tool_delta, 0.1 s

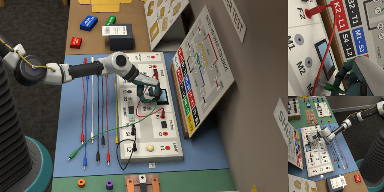R 71 1076 1076, 24 85 -47, 93 -7 36, 0, tips 18 35 107, 20 55 108, 7 45 63, -11 43 55, -22 42 50. Base. Camera 1131, 2 69 72, 100 -3 0

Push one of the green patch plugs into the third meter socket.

R499499501500500500499t501509496i500492495m500500500r500500500l500500500
